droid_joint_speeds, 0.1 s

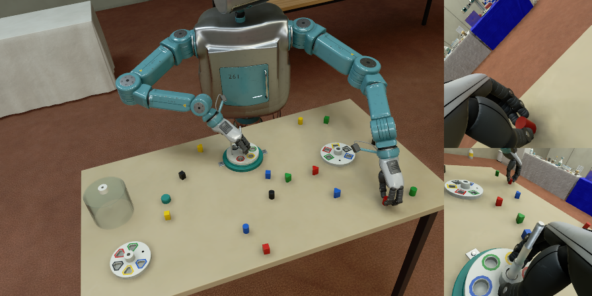R joints 89 42 -96 120 60 -44 57, 437 -28 61, -22 28 -93, 80 60 -1, 34, tips 16 22 124, 24 71 125, 7 71 125. L joints 83 43 -77 52 62 -49 30, 701 424 27, 0 0 -100, -97 -24 0, 13, tips 16 -33 124, 24 -62 125, 6 -62 125. Torso joints 234. Base. Camera 1497 9 941, -77 -8 -64, -2 99 -10

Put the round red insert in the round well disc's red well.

[0.47, 0.18, 0.14, 0.33, 0.15, -0.53, 0.26, 0.55, 0.000, 0.000, 0.000, 0.000, 0.000, 0.000, 0.000, 0.000, 0.000, 0.01, 0.00, 0.00, 0.01, 0.00, -0.01, 0.00, 1.00, 0.000, 0.000, 0.000, -0.002, 0.013, -0.011, 0.000, 0.000, 0.000, 0.001, 0.000, 0.000, 0.00]
